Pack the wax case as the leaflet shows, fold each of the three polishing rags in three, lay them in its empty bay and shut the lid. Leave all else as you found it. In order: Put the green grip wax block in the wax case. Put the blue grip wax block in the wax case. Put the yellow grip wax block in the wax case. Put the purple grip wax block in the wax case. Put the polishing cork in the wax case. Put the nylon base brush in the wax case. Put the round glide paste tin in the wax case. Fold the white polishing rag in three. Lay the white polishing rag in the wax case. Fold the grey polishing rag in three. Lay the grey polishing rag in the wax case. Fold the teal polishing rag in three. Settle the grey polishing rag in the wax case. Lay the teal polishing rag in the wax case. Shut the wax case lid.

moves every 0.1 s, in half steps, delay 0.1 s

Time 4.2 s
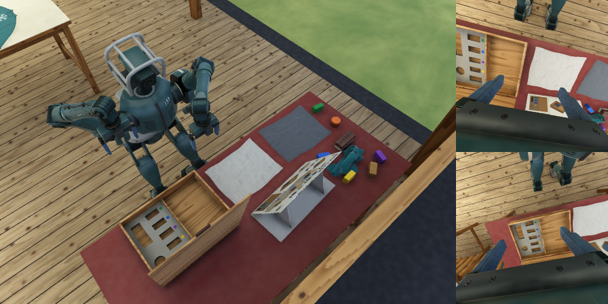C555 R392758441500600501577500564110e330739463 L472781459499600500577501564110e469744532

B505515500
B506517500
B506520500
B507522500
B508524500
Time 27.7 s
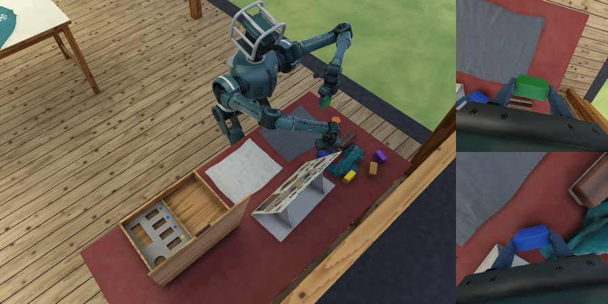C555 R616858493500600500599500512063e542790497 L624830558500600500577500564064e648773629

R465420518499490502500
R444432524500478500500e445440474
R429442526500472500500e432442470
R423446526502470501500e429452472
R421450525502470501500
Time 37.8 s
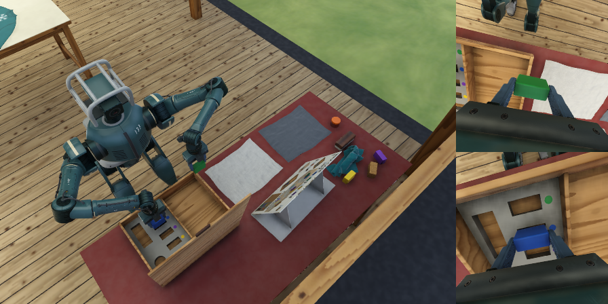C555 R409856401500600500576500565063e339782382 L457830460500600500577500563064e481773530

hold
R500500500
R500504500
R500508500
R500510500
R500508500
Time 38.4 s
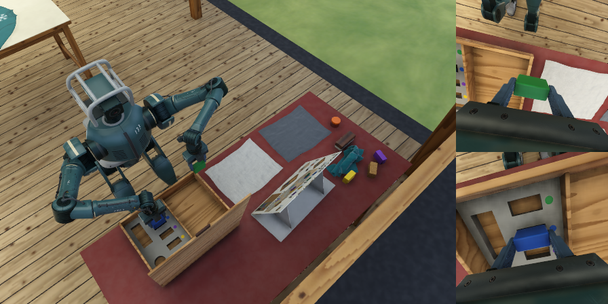C555 R409857401500600500576500565063e339782382 L457830460500600500577500563064e481773530

R500508500
R498508499
R500508500
R499508502
R499510502
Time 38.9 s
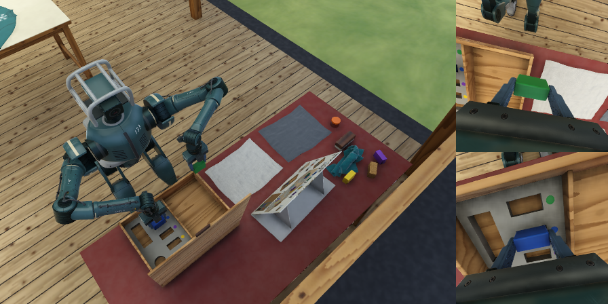C555 R409859401500600500576500565063e339783382 L457830460500600500577500563064e481773530

R500510500
R498510499
R498508499
R499508502
R499510502
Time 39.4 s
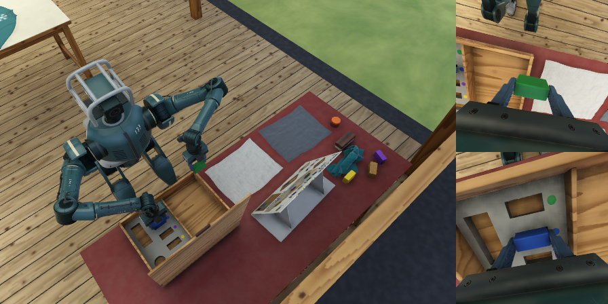C555 R409861401500600500576500565063e339785381 L457830460500600500577500563064e481773530

R500500500
hold
hold
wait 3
R500500500500500500513
R499500502
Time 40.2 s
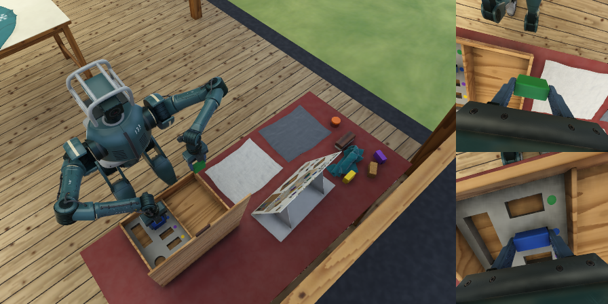C555 R409861401500600500576500565063e340785381 L457830460500600500577500563064e481773530

hold
hold
hold
hold
R501484498
R501466498500502500500
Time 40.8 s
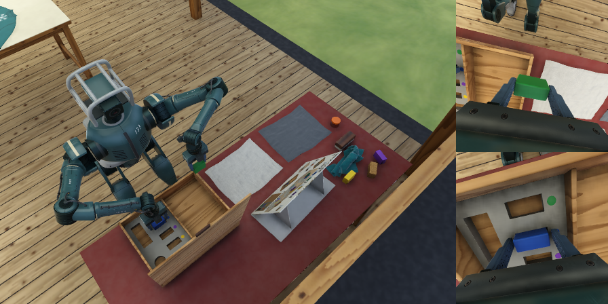C555 R409861401500600500576500565076e340785381 L457830460500600500577500563064e481773530

R499446497
R497432497
R488430492
R477434486e467468504
R470446482
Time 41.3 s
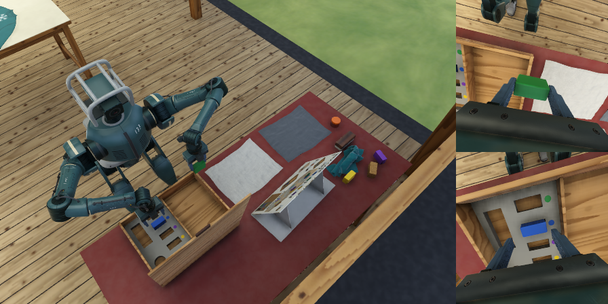C555 R407846399500600500577500564076e336779382 L457830460500600500577500563064e481773530

R472456483
R477470486500502500500
R485478489
R491490495
hold
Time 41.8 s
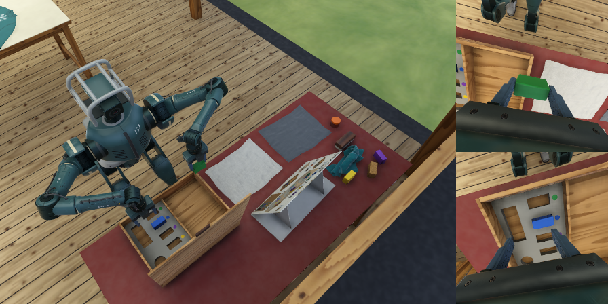C555 R401837396500600500577500564076e328775383 L457830460500600500577500563064e481773530

hold
hold
R490498493 L485500489
R477496486 L468500475
R461492477 L446500458
R450490474 L433500446
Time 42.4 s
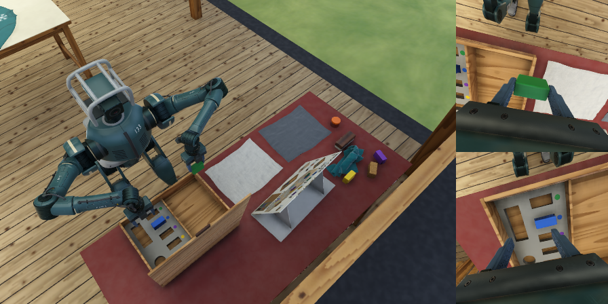C555 R399836395500600500577500564076e325775382 L454831457500600500577500563064e481772527

R444490470 L426502441e474472416
R444490470499498502500e444504504 L426502441e469474419
R446490471e446502506 L426500441e465478418
R446488471 L426502441e463484419
R444490470 L426502441e458486420
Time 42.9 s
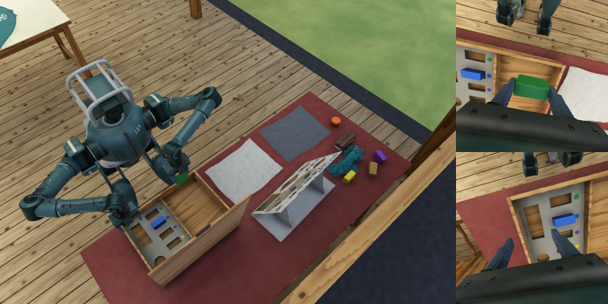C555 R384833387500600500577500564076e307778383 L434831441500600500577500563064e472765501

R444490470 L426502441e455490423
R446490472 L428502442e450494426
R446490472 L428502442500498500500e447498429
R446488471 L428500444e444500432
R446488471 L426500443e441502435
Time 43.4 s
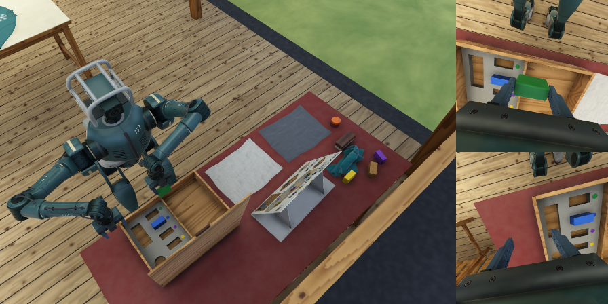C555 R371831380500600500576500564076e296781385 L417831427500600501577499564064e461764485

R451490474 L435502448e446506445
R459494479 L447502456e452506458
R469496484 L462500469
R480496490 L473500479
R491496495 L487500489
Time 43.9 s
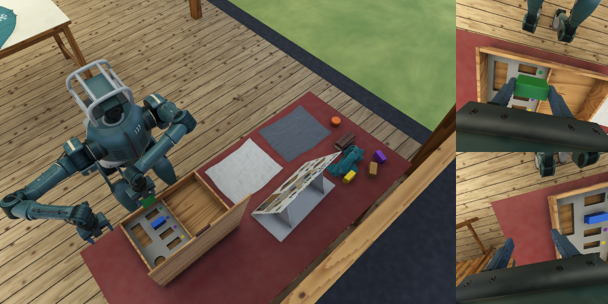C555 R360829374500600500576500564076e286785388 L401832415500600501577499564064e448765472

hold
hold
hold
hold
L501512498
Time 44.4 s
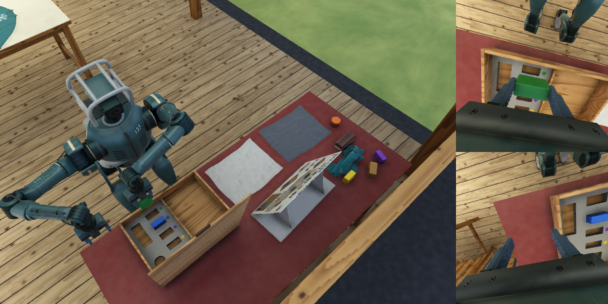C555 R358828373500600500576500564076e286785388 L399832413500600500577500564064e446765470

L501528498
L503548499
L503558497
L503564497
L501564496
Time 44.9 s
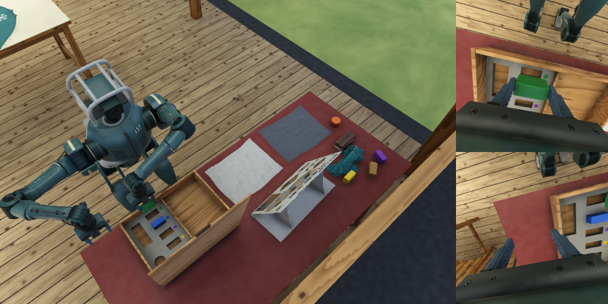C555 R358828373500600500576500564076e286785388 L400842413500600500577500564064e447769468

L501558498
L501546498497500501500e499516491
L503534499
L501522498
L501512498
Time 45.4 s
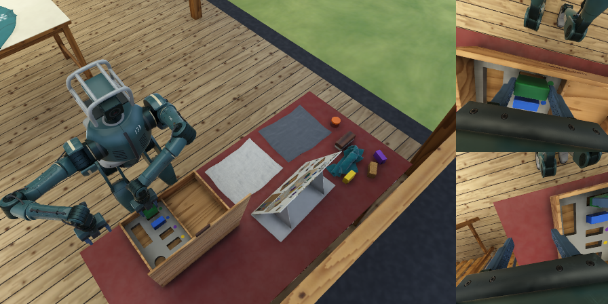C555 R358828373500600500576500564076e286785388 L400855412500600499577501564064e447775465

hold
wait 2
L500500500
L500504500
L500508500
L500510500
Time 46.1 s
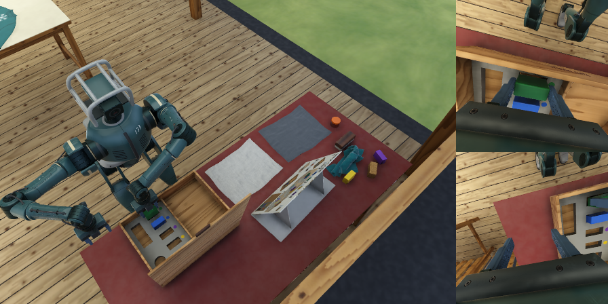C555 R358828373500600500576500564076e286785388 L400857412500600499577501564064e447776465

L500508500
L500508500
L500508500
L500500500
hold
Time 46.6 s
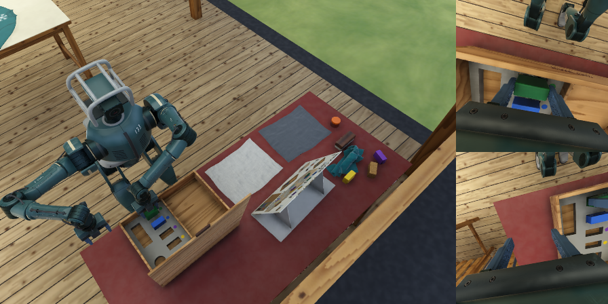C555 R358828373500600500576500564076e286785388 L400859412500600499577501564064e447777464

hold
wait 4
L501498503
L501500503
hold
L502504501
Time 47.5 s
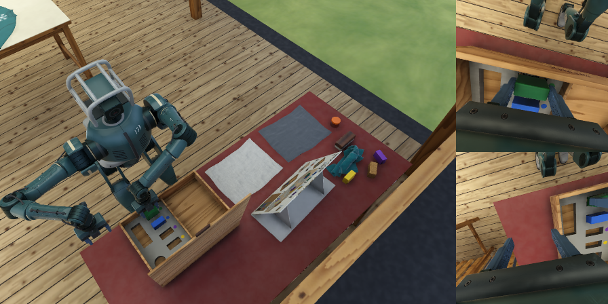C555 R358828373500600500576500564076e286785388 L400858412500600499577501564064e447777465

L500508500
L500510500
L500510500
L500508500
L500508500
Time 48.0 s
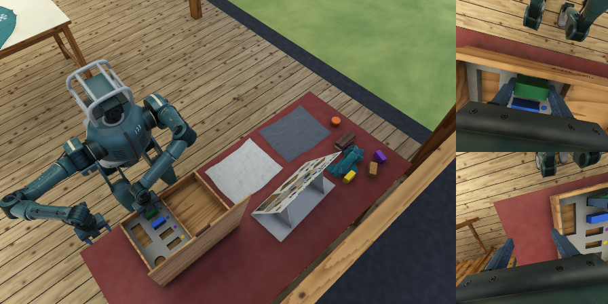C555 R358828373500600500576500564076e286785388 L401860412500600499577501564064e447778464

L500508500
L500510500
L500510500
L500508500
L500500500
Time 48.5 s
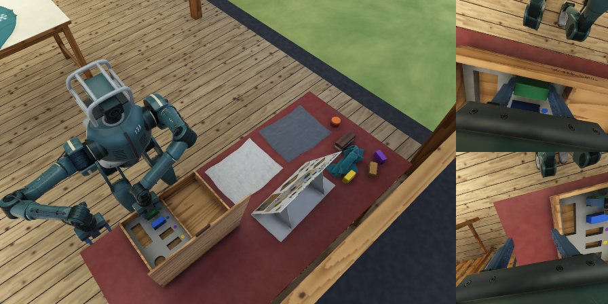C555 R358828373500600500576500564076e286785388 L400862412500600500577500564064e447779464

hold
hold
hold
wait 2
L500500500500500500513
hold
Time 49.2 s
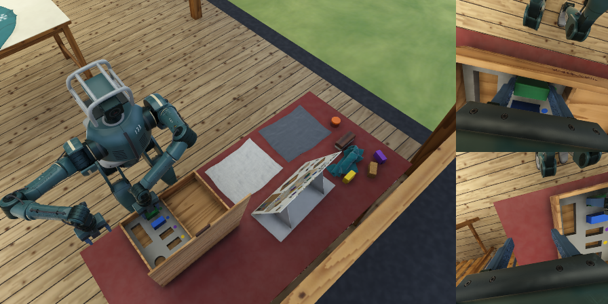C555 R358828373500600500576500564076e286785388 L400862412500600500577500564064e447779464

hold
hold
hold
hold
L500480500
L500456500
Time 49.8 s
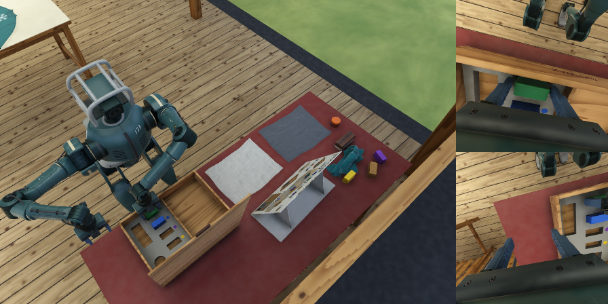C555 R358828373500600500576500564076e286785388 L400861412500600500577500564077e447779464

L503432503
R499498502 L508418507503498499500
R501498504 L526418519503490499500
R502500507 L540426532500482500500
R504500508 L553434544500476500500e539454563
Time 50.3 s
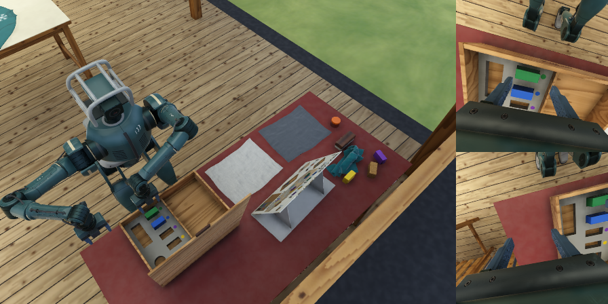C555 R358828374500600500576500564076e286785388 L404843415500600500574500568077e450771469

R506500508 L560438548500474500500e538456566
R505498510 L562446551502472501500
R507498513 L563454553502472501496
R507498517 L565470560501470498500
R509498519 L568484565501466498497
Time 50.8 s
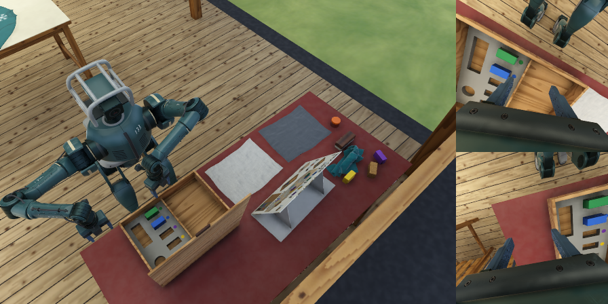C555 R360828376500600500576500564076e286785388 L420828428500600500555500583073e461761487

R509498519 L569492568500466500500e540490586
R510498522 L569494568500466500500e535494589
R510498522 L568496570500464500500e533502590
R510498522 L570496570502464501496e530510591
R508498521 L570494570502466501500e526514592
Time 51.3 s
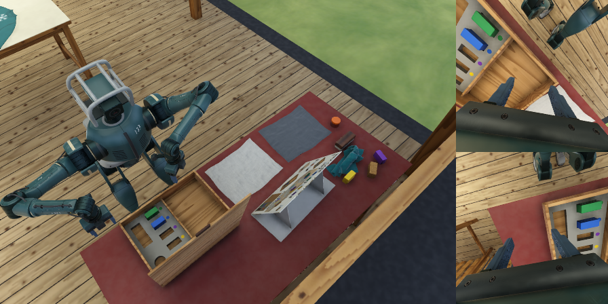C555 R362827382500600500577500564076e288783388 L438827446500600500526500597067e471760509

R508498521 L568494570501466498497e522518591
R510496522 L570494570501464498500e519524592
R510496522 L570496570500464500497e514530590
R510498522 L570496570500466500500
R510498522 L568494570501466498500
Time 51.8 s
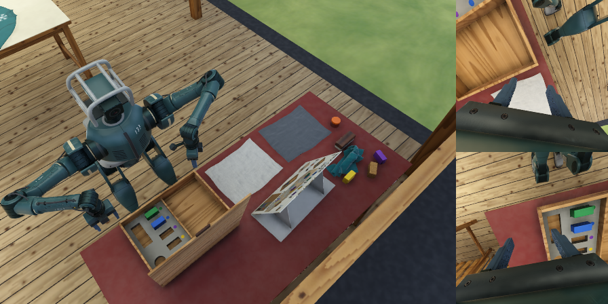C555 R364827388500600500577500564076e290782387 L456825465499600500494500600060e477766534

R510498522 L570494570503464499500
R510498522 L570494570502464501496
R510498520 L569494568500466500500
R510496520 L569494568501466498497
R510496522 L571494568501464498500
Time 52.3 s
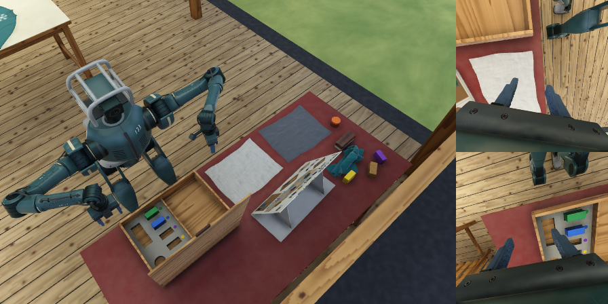C555 R367826393499600500577501564076e292780387 L474824483499600500464500593053e478780555

R510498522 L569494568501466498500
R509498519 L562494562500470500500
R506498514 L553494552502474501497
R505498512 L539496537503480499500
R504500508 L526498525501486498500
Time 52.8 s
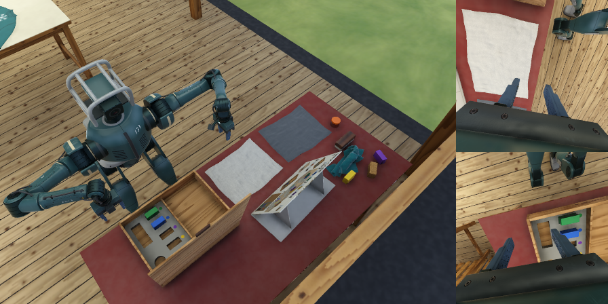C555 R369825398499600500577501564076e295778386 L490823499499600500439499580050e476793567

L513498512
hold
R500500500
hold
hold
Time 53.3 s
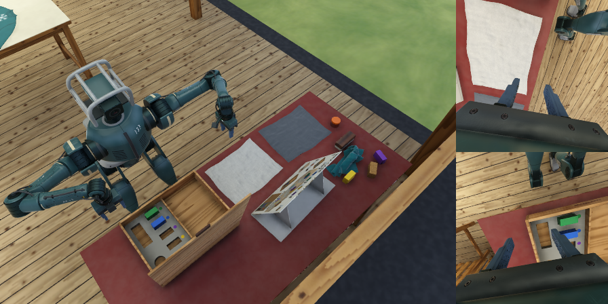C555 R370825399499600500577501564076e296777386 L492823501500600500436500577050e475796569

B500501499
B499503498
B498505496
B496507494
B496509492
B495511491
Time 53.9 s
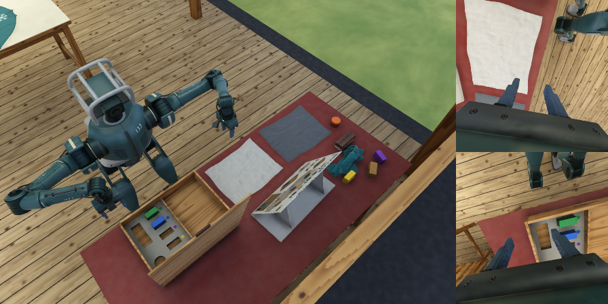C555 R369825401499600500578501563076e295777390 L493823502500600500437500578050e478795569

B494513490
B493515488
B493517486
B492519485
B491521483
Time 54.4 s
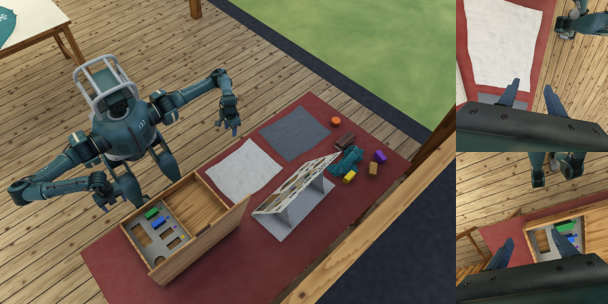C555 R369825409499600500580501559076e295777401 L497823503500600500441500581050e485795572

B490523482
B489524480
B489526479
B488528477
B488530476
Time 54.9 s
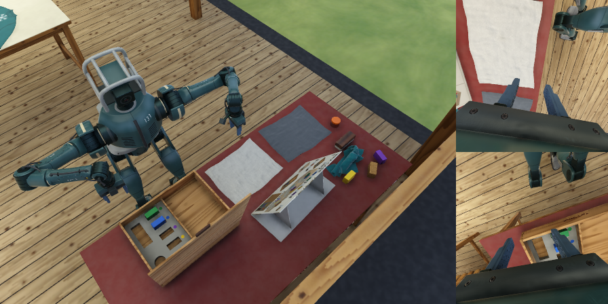C555 R369825419500600500584500554076e294777415 L503823506500600500446500584050e494795574

B487531475
B486532474
B485533473
B485535472
B485536471
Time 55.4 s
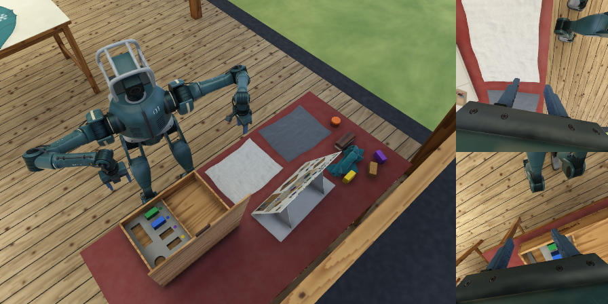C555 R370825435499600500589500546076e295777437 L512823508500600500455500589050e509795577

B485537470
B484538469
B483540468
B483540468
B483541467
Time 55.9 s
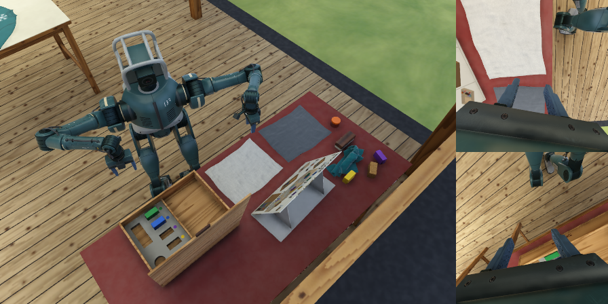C555 R373825453499600500593501536076e299777462 L522823509500600500465500594050e527795578

R500500500 B483541467
B483541467
B482542466
B482542466
B482543465
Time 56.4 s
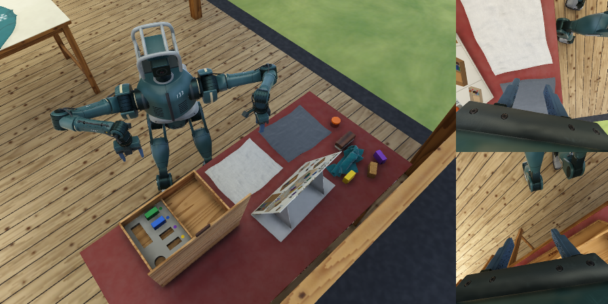C555 R379825472499600500597501524076e306777490 L534823510500600500477500597050e547795578

B483543466
B482543466
B482543465
B482543465
R500500500501500498500 B483542466
